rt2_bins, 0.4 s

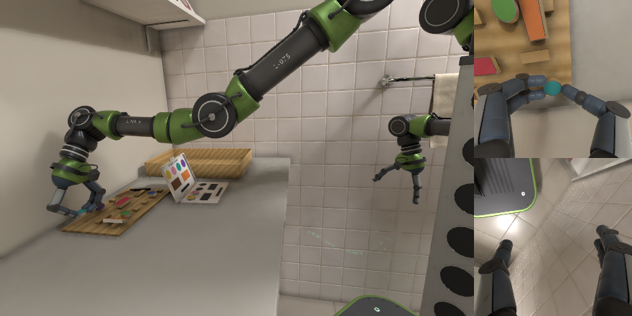R 175 -226 738, 31 0 -95, 95 0 31, 126, tips 0 -75 146, 12 74 147, -12 74 147. L 487 752 835, 0 0 -100, -50 87 0, 19, tips 0 19 129, 12 -17 131, -12 -17 131. Base. Camera -248 741 1130, 81 -52 -26, -56 -83 -5

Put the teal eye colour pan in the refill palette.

0 128 128 128 128 128 128 0 128 128 128 128 128 128 128 128 128 112 108 129 128 128 125 224 128 128 128 128 128 128 128 128 128 128 128 128
